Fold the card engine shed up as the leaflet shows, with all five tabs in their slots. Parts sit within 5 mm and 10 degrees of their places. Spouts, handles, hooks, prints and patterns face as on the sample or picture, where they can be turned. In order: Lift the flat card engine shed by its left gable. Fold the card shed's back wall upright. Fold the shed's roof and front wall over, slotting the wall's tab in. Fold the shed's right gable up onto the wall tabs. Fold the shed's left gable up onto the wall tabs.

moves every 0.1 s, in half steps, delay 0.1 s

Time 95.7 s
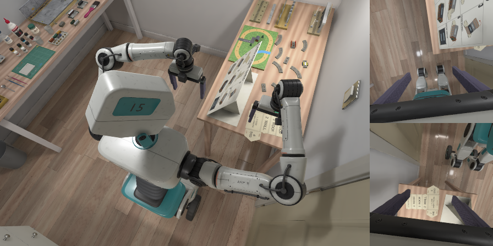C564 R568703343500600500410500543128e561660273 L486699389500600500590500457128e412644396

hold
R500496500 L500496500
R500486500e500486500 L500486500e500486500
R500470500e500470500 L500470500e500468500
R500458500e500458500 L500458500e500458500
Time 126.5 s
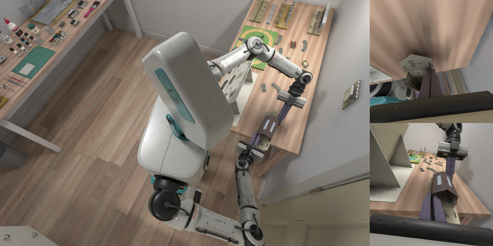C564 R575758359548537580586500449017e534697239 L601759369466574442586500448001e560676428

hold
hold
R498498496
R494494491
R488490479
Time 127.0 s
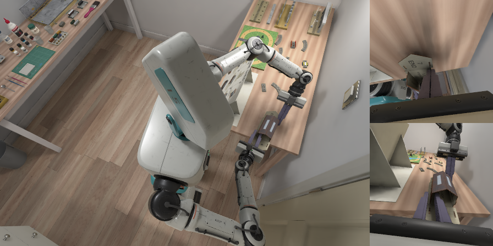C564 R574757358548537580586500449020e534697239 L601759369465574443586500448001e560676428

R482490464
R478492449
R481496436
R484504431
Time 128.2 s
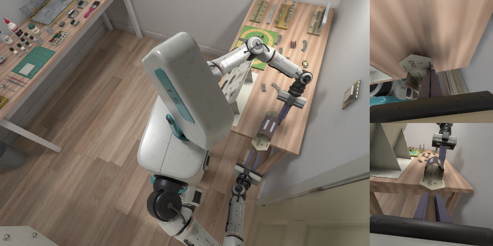C564 R570767334548537580586500449020e516705217 L601759369465574443586500448001e560676428

R511484518
R509470514
R509458514
R511458518
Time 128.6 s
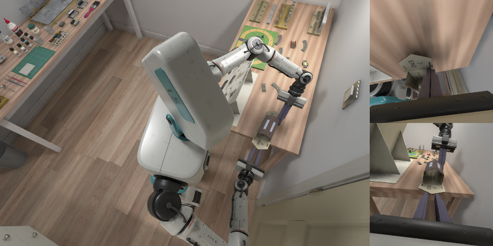C564 R572762338548537580586500449020e521703220 L601759369465574443586500448001e560676428

R515462526
R519470532
R521482536
R521494533
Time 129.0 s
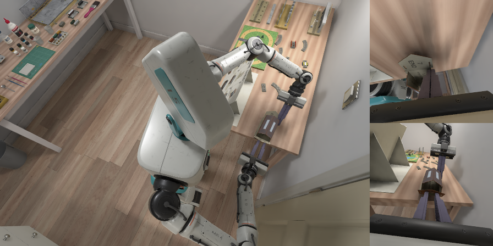C564 R576755344548537580586500449020e528694224 L601759369465574442586500448001e560677428

R517504528
R512506521
R508504513
R504502508500500500540
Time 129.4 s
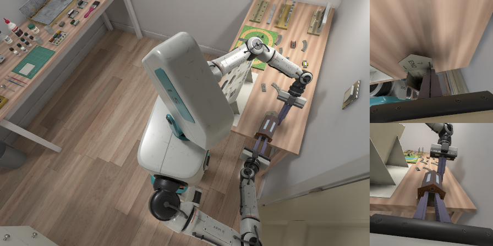C564 R579755349548537580586500449020e532694230 L602759370465574443586500448001e560676428

R504502505500500500540
R502500504500500500540
R500500503500500500540
R500500503500500500540
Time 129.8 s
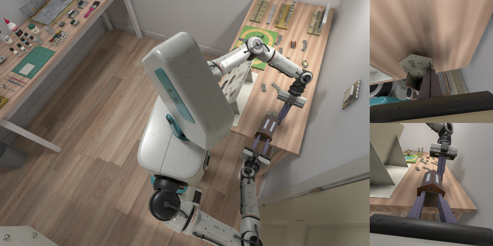C564 R579755349548538579586500448047e532695231 L602759370465574443586500448001e560676428

R502500504500500500540
hold
hold
hold
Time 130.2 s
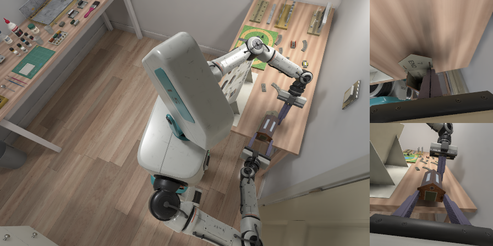C564 R579756350548538579585500448085e532694232 L602759370465574443585500448001e560676428

hold
R498498496
R493496490
R494496488500500500506
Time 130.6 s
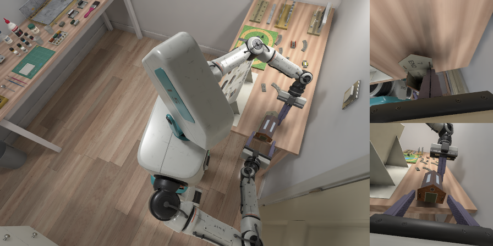C564 R579755350548538579586500448098e532694232 L601759369465574443586500448001e560676428

hold
hold
hold
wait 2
R507502518
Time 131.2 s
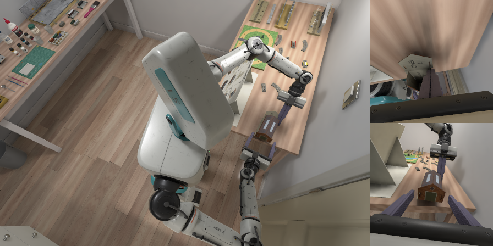C564 R579755348548538579586500448104e532694230 L601759369465574443586500448001e560676428

R515506534500500500476
R514506528
R506504512
hold
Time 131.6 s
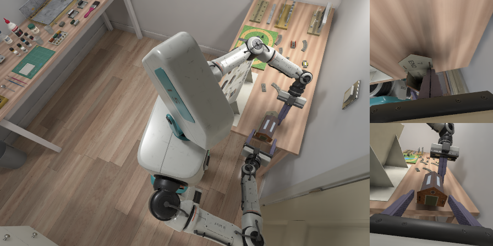C564 R581756353548538579586500448104e534695235 L601759369465574443586500448001e560676428

R500502500
hold
hold
hold
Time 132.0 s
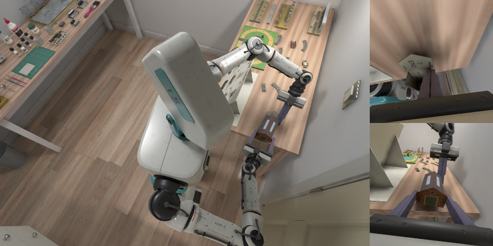C564 R581756354548537579586500448085e534695235 L601759369465574443586500448001e560676428

hold
L501498498500500500519
hold
hold
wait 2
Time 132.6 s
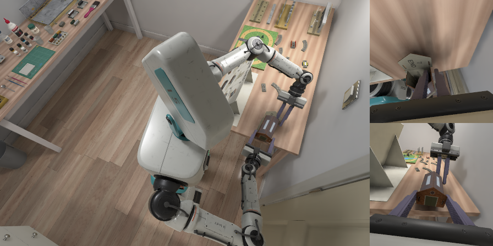C564 R581756354548537579586500448085e534695235 L602759369465574443585500448020e560676428

hold
R500498500 L499494504
L501482508
R500494497 L510476517
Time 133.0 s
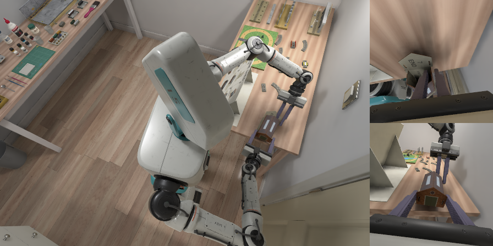C564 R581756354548538579586500448085e534695235 L602758370465574443586500448020e560676428

R502492494 L520478530
R503490492 L525480544e510492490
R503488492 L524484555
R503488492 L519492562
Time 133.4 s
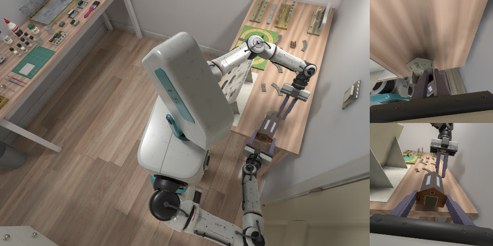C564 R582754352548538579586500448085e534693234 L606753377465574443586500448020e560674428

R502488494 L511502563
R502490494 L504514555
R501494496 L501528543
L498536523
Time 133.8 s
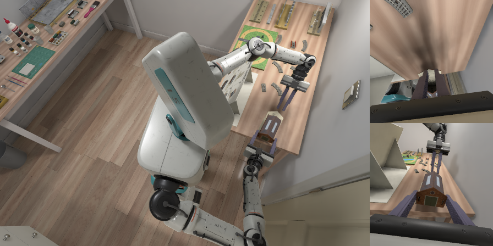C564 R582751351548538579586500448085e534691233 L608754391465574442586500448020e561676426

R501500498 L496538509
L492530494
R500500500 L489516482
R500500503 L487500480
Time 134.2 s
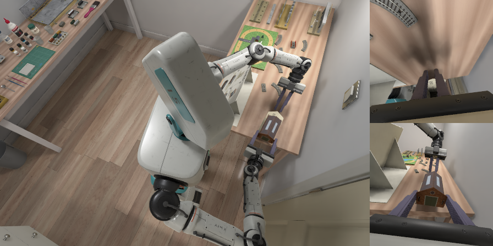C564 R582751351548538579586500448085e534691233 L607761391465574443585500448020e562681424

R502500504 L491484486
R506502509 L496472495
R509506514 L500466500
R513514520 L500472500
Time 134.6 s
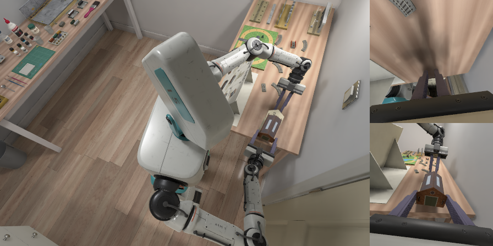C564 R583752352548538580586500449085e535691234 L605757389466575443586500448020e559678428

R515526524 L498486496
R515534524 L496504492
R512538521 L492522487
R510538517 L490534483
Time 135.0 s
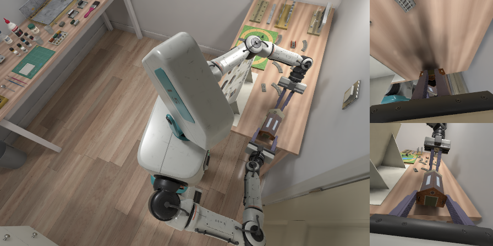C564 R586758357548537580586500448085e534697239 L604756388465574443586500448020e559676429

R506532512 L490536483
R504524505 L491530486e504508495
R500514503 L491520488e501504498
R500508500 L496510492e501500498
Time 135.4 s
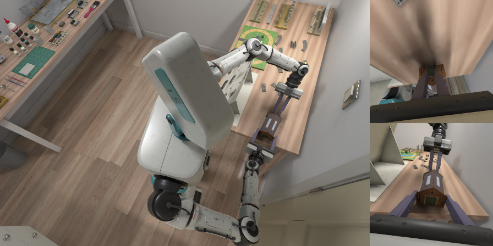C564 R587764359548538579586500448085e532704243 L602763385465574443585500448020e559679428

L496504495
R500504500499500502519 L502500501
L506496509
L508496513
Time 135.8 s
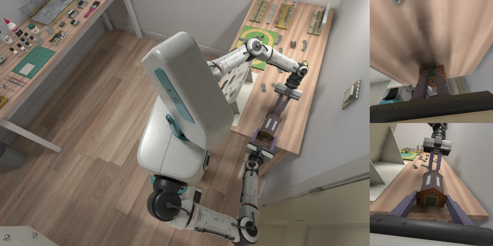C564 R587764359548537579586500448085e532705243 L602763384465574443586500448020e559679428

R500502500
hold
hold
L500498500
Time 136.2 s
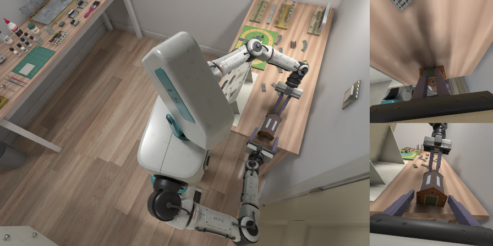C564 R587765359548538579586500448104e532704243 L603763386465574443586500448020e559679428

hold
L502500501
hold
hold
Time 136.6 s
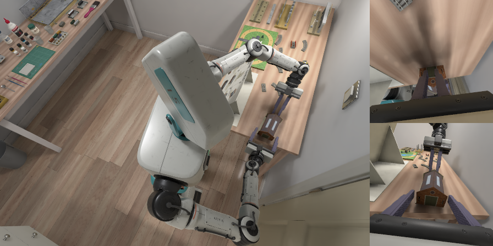C564 R587765359548538579586500448104e532704243 L603763386465574443586500448020e559679428

R496492492500500500506 L502490504500500500540
R489482482 L506476509503500500540
R479466467 L511454518505500496540
R472454454 L515438526506500495540
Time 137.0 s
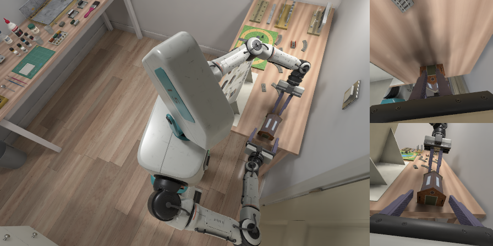C564 R585762356548538579586500448110e532702241 L604759387466575444585500448037e559678428

R468446449 L517430530506500495540
R470448450 L517432528507500498540
R479462464 L513448522506500499525
R487478480 L508470513504500498500
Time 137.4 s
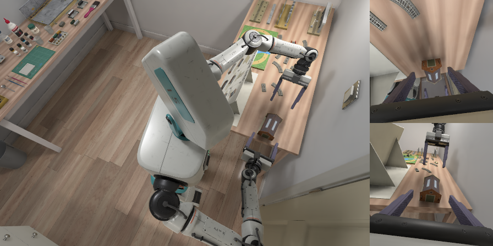C564 R579750345548538579586500448110e532690229 L608744393468579448586500448104e557671432

R494490491 L504486505
L502496501
R500500500
hold
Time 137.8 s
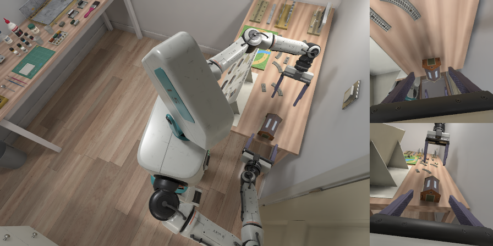C564 R578749344548538579586500448110e531688225 L609741395469580449586500448104e557669432

hold
hold
hold
hold
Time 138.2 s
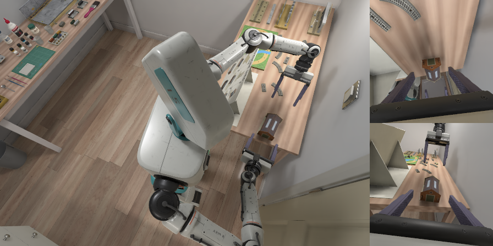C564 R578748344548538579586500448110e531688225 L609742395469580448586500448104e557669432

hold
hold
hold
hold
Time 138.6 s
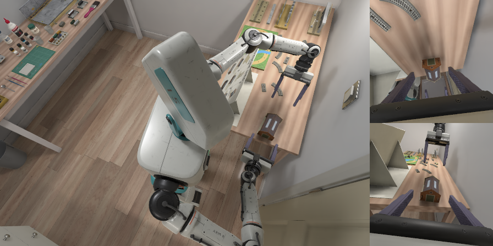C564 R578748344548538579586500448110e531688225 L609742395469580449586500448104e557669432

done
